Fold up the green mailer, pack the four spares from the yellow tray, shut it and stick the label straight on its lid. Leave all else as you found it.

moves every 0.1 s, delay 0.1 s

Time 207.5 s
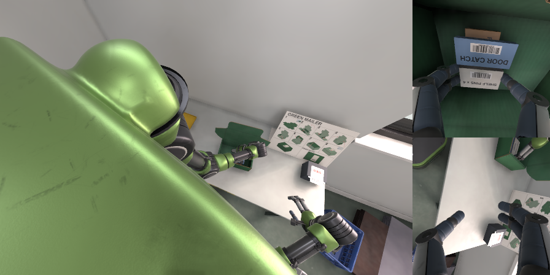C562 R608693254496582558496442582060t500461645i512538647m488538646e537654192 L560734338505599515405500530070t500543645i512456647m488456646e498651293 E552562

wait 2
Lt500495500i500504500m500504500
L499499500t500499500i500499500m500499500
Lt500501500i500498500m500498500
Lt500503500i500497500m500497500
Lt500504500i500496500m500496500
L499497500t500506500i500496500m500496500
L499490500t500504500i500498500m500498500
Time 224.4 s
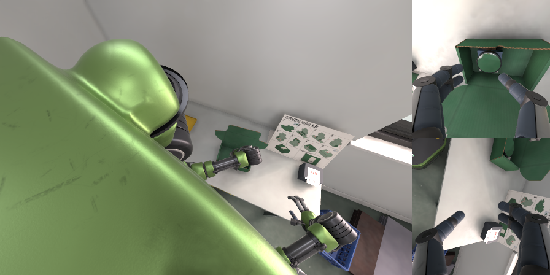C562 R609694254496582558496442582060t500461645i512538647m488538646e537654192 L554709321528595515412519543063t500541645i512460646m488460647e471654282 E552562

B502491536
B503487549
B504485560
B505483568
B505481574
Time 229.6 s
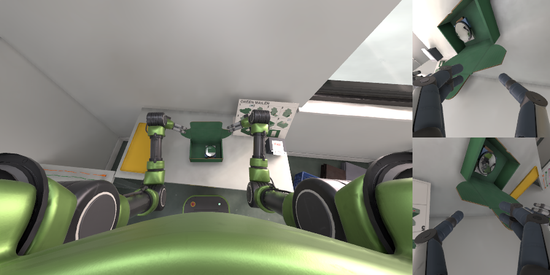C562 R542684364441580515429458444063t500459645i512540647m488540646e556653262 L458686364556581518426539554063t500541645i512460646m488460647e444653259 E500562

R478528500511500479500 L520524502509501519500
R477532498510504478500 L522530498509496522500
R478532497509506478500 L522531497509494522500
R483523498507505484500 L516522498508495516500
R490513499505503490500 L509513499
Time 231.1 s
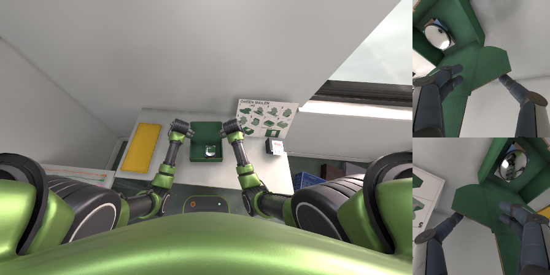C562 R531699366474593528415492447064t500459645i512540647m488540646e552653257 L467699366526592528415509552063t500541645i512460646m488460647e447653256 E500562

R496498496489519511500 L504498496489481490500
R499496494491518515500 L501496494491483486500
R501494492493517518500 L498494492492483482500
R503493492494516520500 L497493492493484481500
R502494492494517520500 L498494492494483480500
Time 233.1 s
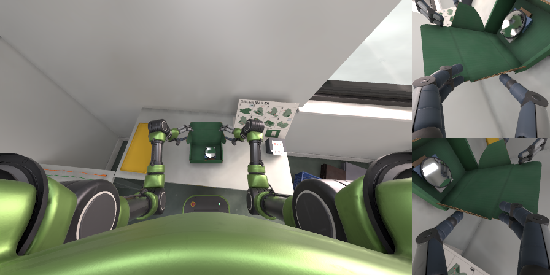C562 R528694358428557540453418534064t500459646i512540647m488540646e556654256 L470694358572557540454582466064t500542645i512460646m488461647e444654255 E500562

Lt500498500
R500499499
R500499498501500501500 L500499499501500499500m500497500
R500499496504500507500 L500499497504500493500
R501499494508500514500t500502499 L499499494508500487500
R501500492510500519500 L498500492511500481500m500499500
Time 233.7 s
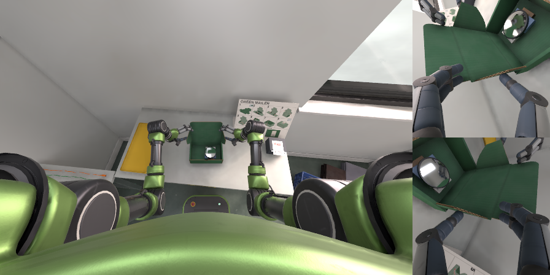C562 R528693358426554541457416532064t500459646i512540647m488540646e556654255 L470693358573554541457584467065t500542645i512460646m488459647e444654254 E500562

R502500491512500522500 L498500491512500478500m500501500
R502500491513500522500 L498501491513500477500t500498501
R502501491513500523500 L498501491513500477500
R502502492513500523500 L498502491513500477500t500497500
R502503492513500523500 L498502491513500477500
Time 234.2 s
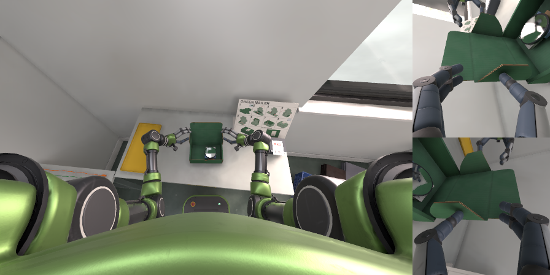C562 R529693355415524546483403518063t500459645i512540647m488540646e556654248 L469693355585524547483597482065t500542646i512460646m488459647e444654248 E500562

R502504491513500523500 L498503491513500477500
R502504492513501521500 L498503492512499479500
R501502494509501516500 L498503494509499484500
Rt500501501
hold
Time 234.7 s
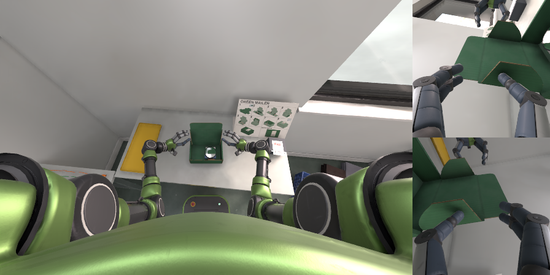C562 R529694353413493548510400502063t500460645i512540647m488540646e556654247 L469694352587493549510600498063t500540646i512460646m488459647e443654247 E500562

R500500498501500501500t500500501 Lt500500501
Lt500501500
hold
hold
R511486500497500500500t500504499i500496500m500496500 L489486499497500500500t500496500i500504500m500504500
R520475501493500500500t500512499i500488500m500488500 L480475500493500501500t500488500i500512500m500512500
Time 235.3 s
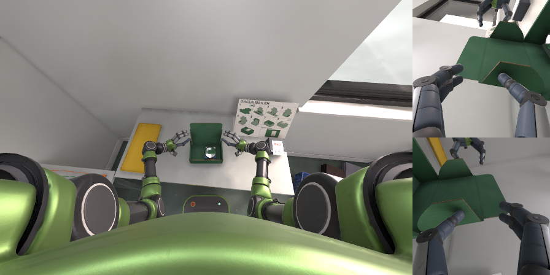C562 R529694352413490548511401501062t500460646i512540647m488540646e556654247 L468694352587490549512599499063t500540646i512460646m488459647e443654247 E500562

R518469502486499499500i500488500m500488500 L481469502487500502500i500512500m500512500
R509473502481499497500t500512500i500488500m500488500 L491473502481501503500t500488500i500512500m500512500
R500478503477498496500t500503500i500498500m500498500 L500478503478501503500t500495500i500505500m500505500
R495481503476498496500t500511497i500492498m500492498 L505481504476501504500t500495500i500505500m500505500
R494482504475498497500t500501500i500498500m500499500 L507482504476501504500i500501500m500502500
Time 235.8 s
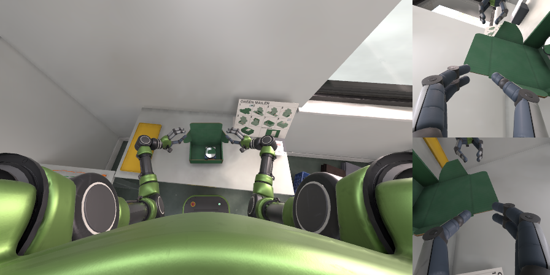C562 R534685353412501548509402519036t500473645i512527647m488527647e557654249 L464685353587501549509598481036t500526646i512473647m488473647e443654249 E500562

R493482504475498497500t500510497i500492498m500492498 L507482504475502504500t500493498i500505499m500506499
R493482504475497496500t500498502i500499501m500499501 L508482504475502504500t500498500i500501500m500502500
R493482504476497496500t500504500i500497500m500496500 L507482504476502503500t500494498i500505499m500505499
R495487503483498497500t500496502i500502501m500502501 L505487502483501502500t500503501i500500501m500500501
Ri500501501m500501501 L503492501490501502500
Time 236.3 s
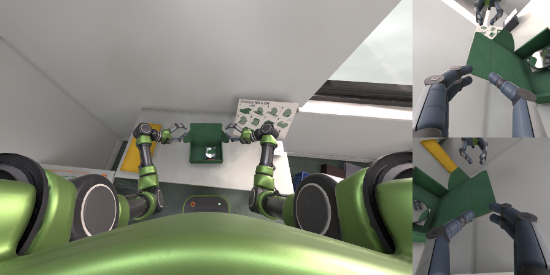C562 R531679355412521542503414550026t500478645i512522646m488522646e558653257 L467679355587521544504587450027t500521645i512477646m488477646e441653256 E500562

Lm500499500
hold
hold
hold
R499498509495504499500 L501499509496496501500
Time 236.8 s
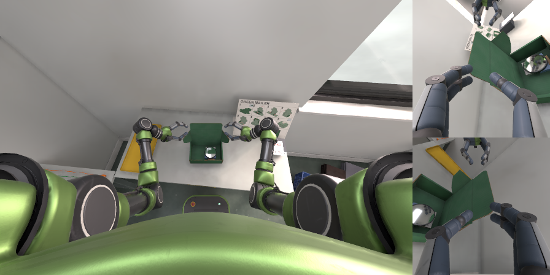C562 R531677355412526539502418557030t500476645i512523647m488523647e559653260 L467677355587527541502582443030t500524646i512476647m488477646e440653259 E500562

R497498518491508498500 L503498518492492502500
R490499523489508497500 L511499523489491503500
R482502521489505496500 L519501522489494504500
R474505515491501497500 L527505516491498504500
R471505510493497498500 L529506510493502503500
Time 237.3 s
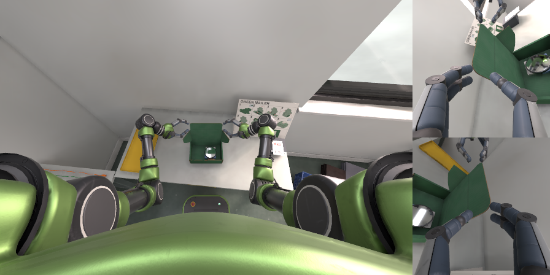C562 R528677361415532542504424565030t500476645i512523647m488523647e559652265 L470677361583533545504576435030t500524646i512476647m488477646e440652263 E500562

R477505504 L523505504
R486502501498498499500 L514502501498502501500
L506500499
hold
hold
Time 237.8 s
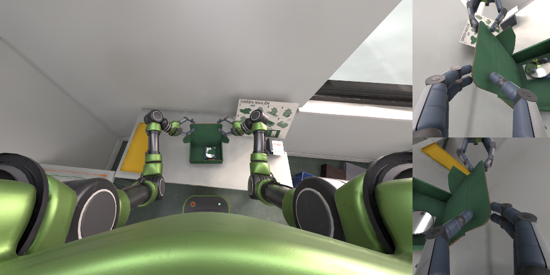C562 R521679364415536538501428570030t500476645i512524647m488523647e558651269 L478679364583538541501572431030t500524646i512476647m488477646e442651267 E500562

hold
R500500497502497502500t500504500i500495500m500495500 L499500497502503498500t500495500i500505500m500503501
R501500495504495504500t500505500i500494500m500494500 L499501495503506496500i500506500m500504501
R501501493505493506500t500505500i500494500m500494500 L499501493505508493500t500495500i500506499m500505500
R501501492506493506500t500505500i500494500m500494500 L499501492506509492500t500495500i500506500m500506500
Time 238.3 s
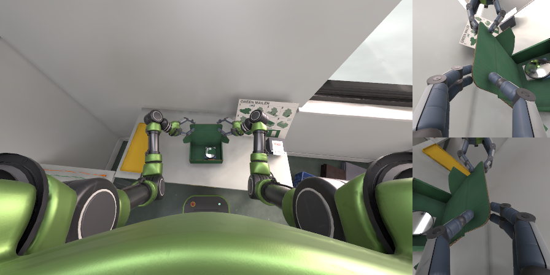C562 R520679363414535537500427569024t500479646i512521647m488520647e558651269 L478679363584536539501573432025t500521646i512479647m488479647e441651267 E500562

R500501492506493506500t500505500i500494500m500494500 L499501491506509492500t500495500i500506500m500506500
R501501489507493506500t500505500i500498499m500494499 L499501489507508493500t500499500i500501500m500506500
R500504478510494504500t500499500m500494500 L499504478510506495500m500506499
R500507465515496502500t500499500m500494500 L499507465515504497500m500506500
R500510458519498501500m500495500 L499510458519502499500m500506500
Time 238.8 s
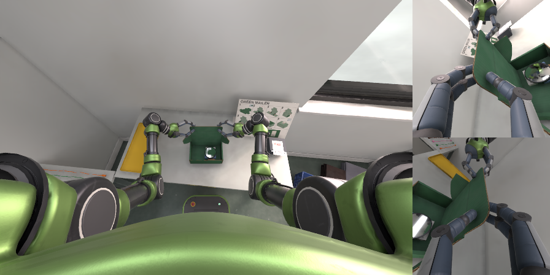C562 R521680360408525531500422562014t500483646i512518647m488512647e559651267 L477680359591525532501579438016t500517646i512482648m488487647e441651267 E500562

R500512458522500500500m500494500 L500512458522501500500m500505500
R500514465524500500500t500505499i500496499m500497499 L500514465524500500500m500506500
R500516472526500500500t500511495i500491497m500494496 L500516472526500500500t500492497i500508497m500505497
R500517477527500500500t500513495i500490497m500494496 L500517477526500500500t500483492i500515494m500511494
R500517480527500500500i500489496m500494497 L500517480527500500500t500476487i500521491m500515490
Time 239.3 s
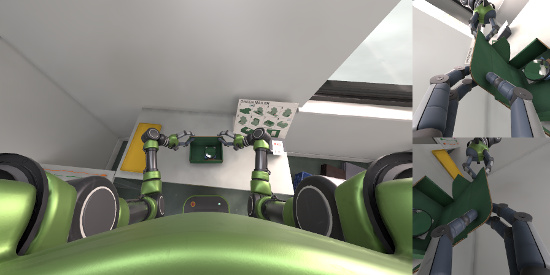C562 R521684347407514535500407537008t500486645i512517647m488505646e556654249 L477684346592514536500593463011t500517645i512482647m488495646e444654249 E500562

R501517482527501500500t500509496i500486494m500494497 L500517482527499500500t500481490i500520492m500513493
R501517485527500500500t500509496i500485494m500492496 L499517485527499500500t500484492i500520492
R501517488527500500500t500511495i500484494m500489495 L499517488527499500500t500485493
R501517491527500500500t500513493i500485493m500487493 L499517491527500500500i500516493m500513493
R501517493526501500500t500515492i500485494m500485492 L499517493527500501500t500484492m500514492
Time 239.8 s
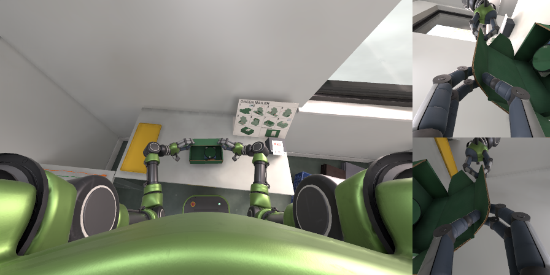C562 R520690340407500537501400502000t500491643i512512645m488503644e553654237 L478690340592500539501600498000t500509642i512489645m488498644e446654237 E500562

R501517494526501499500i500487494 L499517494526500501500i500514494m500515492
R501517495526500499500t500516492i500486494m500483491 L499517495526500501500
R501516497527500499500i500487495 L499517497526500501500m500517491
R501516499527499499500i500488495m500482490 L499516499527500501500
R501515501527499499500 L499516501527501501500i500511495m500518490
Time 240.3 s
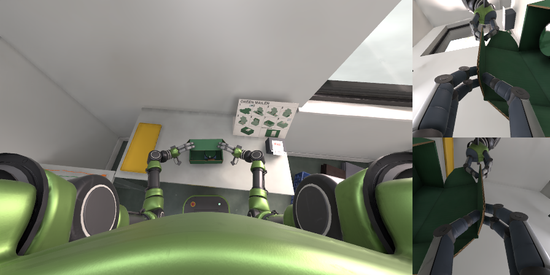C562 R520696338407487535501406467000t500491642i512509644m488503644e553654236 L478696338593487536500594534000t500509642i512491645m488496644e447654235 E500562

R501515503526499499500 L499515503526501501500
R501515504526499499500 L499516504526501501500
R501515505526499499500 L499516505526501502500
R501514505525499499500i500491496m500480489 L499515505525501502500t500485493i500510496m500520489
R501510504518499499500 L499511504519501502500
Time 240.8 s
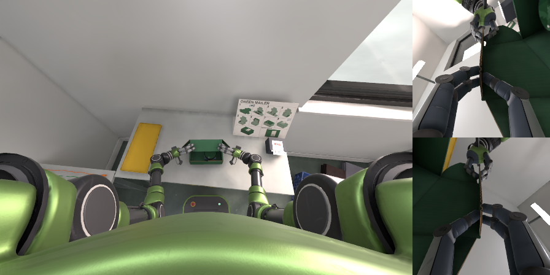C562 R520702339407477527501424435000t500491643i512507644m488504645e555654243 L478701339593476528500576565000t500508642i512492644m488495645e445654243 E500562

R501506503511500499500 Li500509496m500522488
Ri500493497m500479488
hold
hold
Rm500478487 Li500508496m500523486
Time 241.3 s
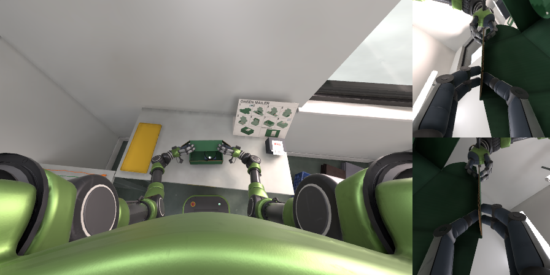C562 R521704340406473522500436423000t500491643i512506644m488504645e556654249 L477704340594474523499564577000t500508643i512493645m488495645e443654248 E500562

R501499501498499500500t500513495i500495498m500483491 L500500501498501500500t500489494i500506497m500518490
R500494503491499501500t500504498i500498499m500494497 L500495503492501499500t500496498i500502499m500506497
R500487505484500501500t500499500i500501500m500501500 L500488505484500499500t500501500i500499500m500499500
R500482507479501501500t500498500i500502500m500502500 L500483506479499499500t500502500i500498500m500498500
R500478507476501501500t500497500i500503500m500503500 L500479506476499499500t500503500i500497500m500497500
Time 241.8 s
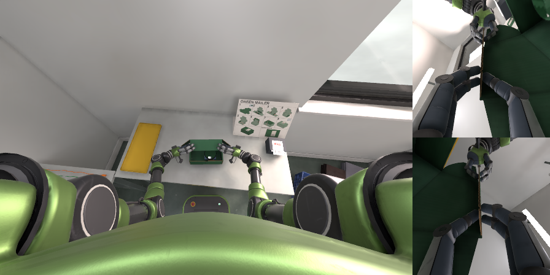C562 R521702341406475524500429430000t500489643i512508645m488506645e556654247 L477702341594475525500570571000t500509643i512491645m488493645e444654247 E500562

R500477506476501501500t500496500i500504500m500504500 L500477506475499499500t500504500i500497500m500497500
R500477506475501501500t500486501i500514501m500517501 L500477506475499499500t500514502i500486501m500484501
R500478507475501501500t500477502i500523501m500523501 L500477507475498499500t500523502i500475500m500477501
R500478508475502501500t500474502i500534500m500525502 L500478508476498499500t500527502i500471500m500476501
R500478508476502501500t500482501m500521501 L500478508476498499500t500519501m500480500
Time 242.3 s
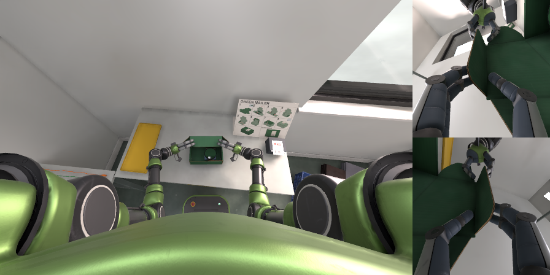C562 R521694344407484533500410456034t500472645i512526646m488523646e554654241 L477694344593484534500590544034t500526645i512473646m488476646e446654240 E500562

R503478506476502501500i500512500m500513500 L496478506476498499500i500491500
R520482497479503502500i500500501 L478480498479497501500m500493500
R538486491483504501500i500496501 L457484491483496503500i500501501
R548492496485504498500 L447489497485497506500t500501500
R547495511487501494500i500498500 L450494511486499508500
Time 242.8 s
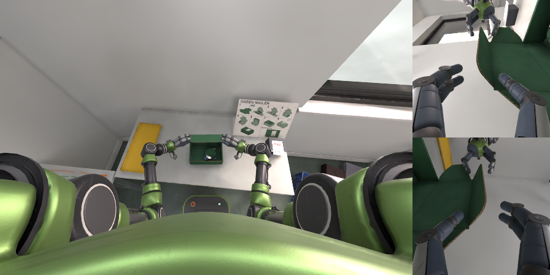C562 R527687344408493540500401484064t500459646i512541647m488539647e553654239 L470687344591495540497599517063t500540645i512459646m488461647e446654238 E500562

R537500534487498489500 L463500535487502511500i500501500
R526505551487494484500 L478506551487505513500
R510515547486493481500 L494517547486506516500
R498523533486494481500 L505525532486506516500
R494520514489496485500 L508522514489504513500
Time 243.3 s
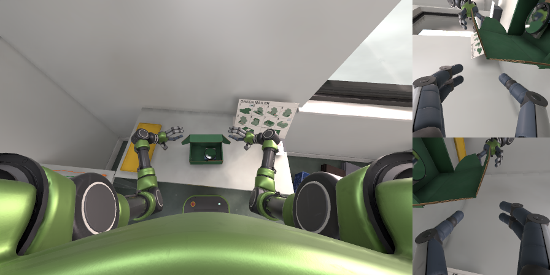C562 R539690357408516535483401501063t500459646i512540647m488540647e559654254 L459690357592517536482598499064t500541645i512460647m488460647e440654254 E500562

R495511503
hold
L501500498
hold
hold
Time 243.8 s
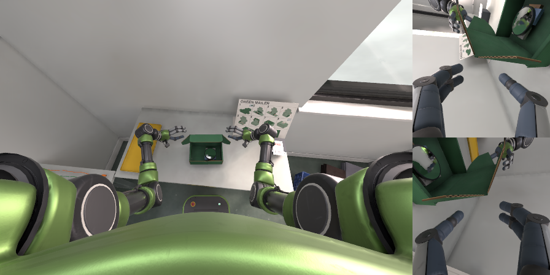C562 R537694360409528531473404508063t500459646i512540647m488540647e560653261 L461694359591528532473596492064t500541645i512460647m488460647e440653261 E500562

hold
R500500499
hold
L500499498
hold
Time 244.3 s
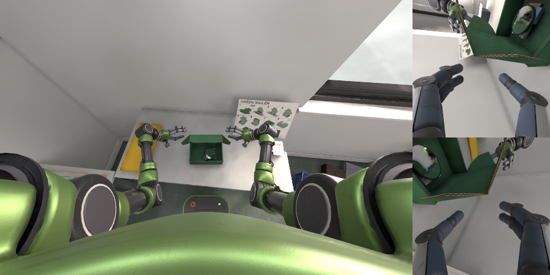C562 R537695359409528531473404508063t500459646i512540647m488540647e560653260 L461695359591528532473596492064t500541645i512460647m488460647e439653260 E500562

hold
L500500500
hold
hold
hold
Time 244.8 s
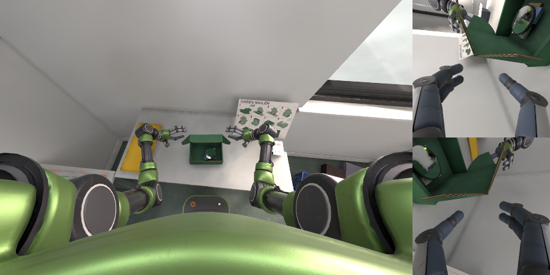C562 R537695359409528531473404508063t500459646i512540647m488540647e560653260 L461695359591528532473596492064t500541645i512460647m488460647e439653260 E500562

R491500486494502496500 L509500485495497504500
R482501474488504493500 L518501473489495508500
R473503469483505493500 L527502468483494508500
R471505470483505496500 L530504469483494504500
R475509472493504498500 L526509472492495502500
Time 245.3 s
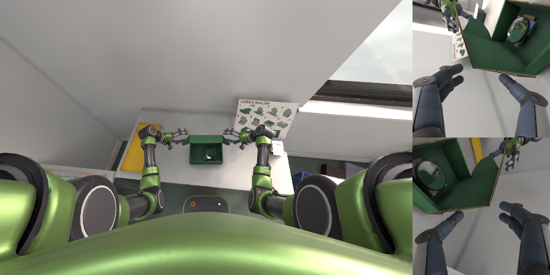C562 R532695353412537531468408520064t500459646i512540647m488540647e558654256 L466695353587537532468592480064t500541645i512460647m488460647e442654255 E500562

R482513473505503498500 L519514473505497501500
R490517472516502498500 L511517473515498502500
R495518472522501498500 L506518471521499502500
R498519471524501499500 L503518471524499501500
R499520473525501500500 L502520472525500500500
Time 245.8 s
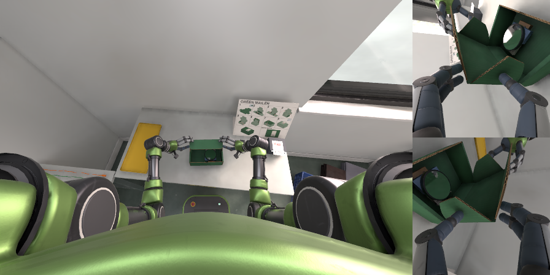C562 R526701343415536537466407512064t500459646i512540647m488540647e555654241 L472701343585536539466593487064t500541645i512460647m488460647e445654240 E500562

R499522474525500500500 L501522474525500500500
R500524477525500500500 L500525477525500500500
R500526479525500500500 L500526479525500500500
R501526481524500500500 L499526481524500500500t500500501
R501520486517501500500i500499500 L499520486518499501500i500502500
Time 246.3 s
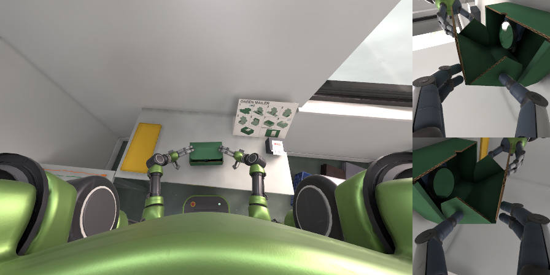C562 R526709335414521546467408480064t500459646i512541646m488540647e551653227 L473709335585521548466592519065t500541645i512459647m488460647e449653226 E500562

hold
hold
R500502499i500498500 Li500503500
Li500504500
Lt500500499
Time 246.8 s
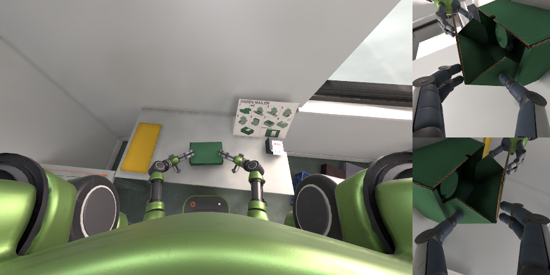C562 R526713332414516549466411470064t500459646i512541646m488540647e550652224 L472713332585516551465589530065t500541646i512458647m488460647e450652222 E500562

Li500505500
hold
Li500505500
Ri500497500 Lt500499500i500505500
L499500500t500502500i500503500m500497500
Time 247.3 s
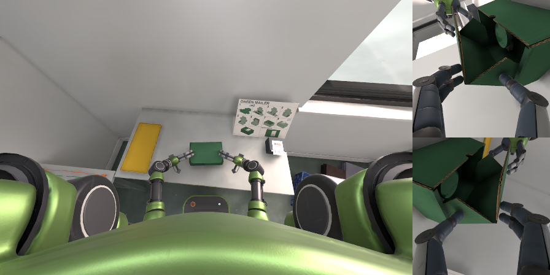C562 R526713332415516549466411470064t500459646i512541646m488540647e550652224 L472713332584516551465589530065t500542645i512458647m488460647e450652222 E500562

L490493504499503501500t500508500i500496500m500492500
L477485509498506504500t500510500i500495500m500492500
L474482516497511507500i500494500
L479486520496516511500t500502500
L488491522495519513500
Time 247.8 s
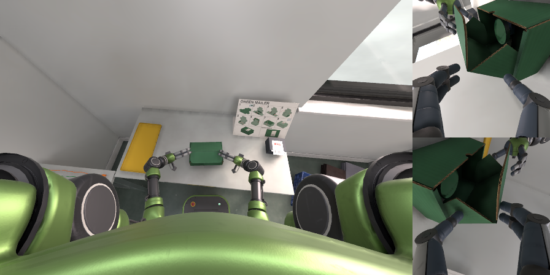C562 R526713332415516549466411470064t500459646i512540647m488540647e550652224 L467710335587521545463588530080t500551645i512454647m488453647e450652226 E500562

L493493523494520514500
L496494523494520515500
L497494523494520515500
L498495522494521515500
L498495522493521515500
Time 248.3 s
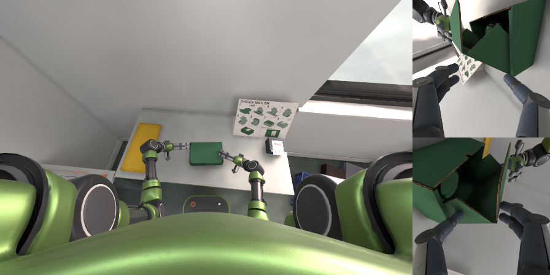C562 R526713332415516549466411470064t500459646i512540647m488540647e550652223 L464708343590540519456583535080t500550645i512453647m488452647e445654243 E500562

L498496522493521515500
L498496522494520515500
Ri500497500 L502498523494520514500
L507501524494520514500
L519512526496516512500
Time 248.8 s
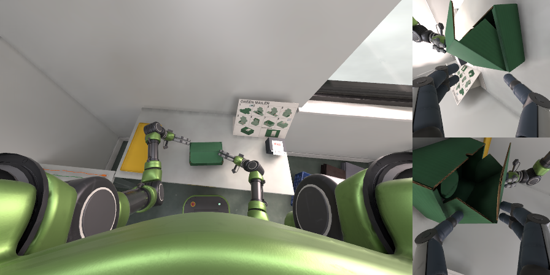C562 R526713332415516549466411470064t500459646i512541647m488540647e550652223 L463707351581557491451577541080t500550645i512453647m488452647e441652262 E500562

Ri500496500 L533523527497511509500
L546532526499506505500
L555535522
Rt500501499 L561532512
L565527502500499500500
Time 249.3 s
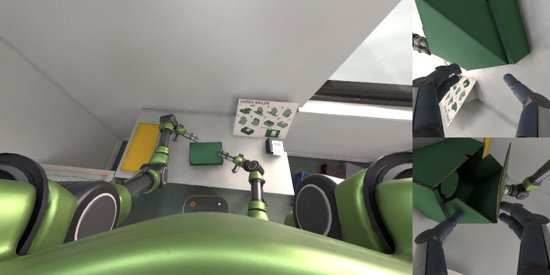C562 R526713332415516549466411470064t500459646i512541647m488540647e550652223 L478717361574564478449574544080t500550645i512453647m488452647e444647280 E500562

Rt500501500 L556521493
R500499499 L542517488499499499500
R508492499497495501500i500495500 L525512488
R517482498492490502500
R517474496485491502500
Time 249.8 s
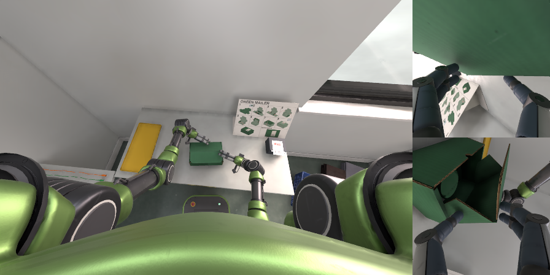C562 R527712332413516547467410471063t500459645i512539647m488540647e549652223 L496725359574563478449575543080t500550645i512453647m488452647e450645284 E500562

R509470492480496501500i500499500
R499469489477501499500t500499500i500503500
R493469487475504498500
R490469488475505498500
R489470490475506498500
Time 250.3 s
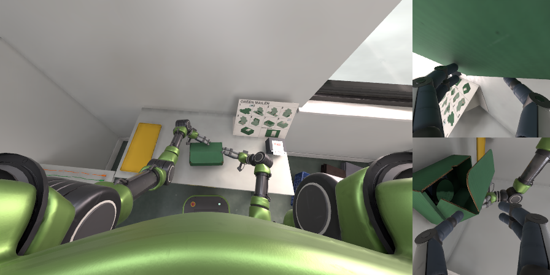C562 R529701328412528539468405496063t500459645i512539647m488540647e549652224 L496725358575563478450575543081t500550645i512451647m488452647e451645283 E500562

R488471493475507498500i500501500
R486473495476508497500 Li500501500
R482476497477510495500
R477480497479512493500 Li500502500
R471487496483515491500
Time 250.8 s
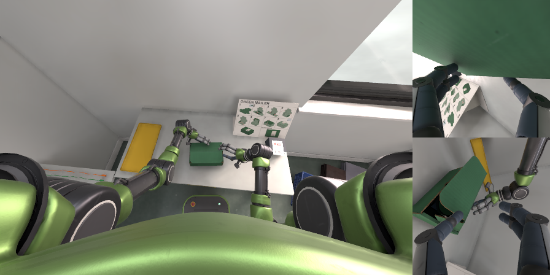C562 R524691326418544537465411530063t500459645i512540647m488540647e552652225 L496725358575563478450575543081t500550645i512451647m488452647e451645283 E500562

R467493495487517489500
R463499495491519487500
R461502495493519485500
R460505495495520485500 Li500502500
R460505495496520484500
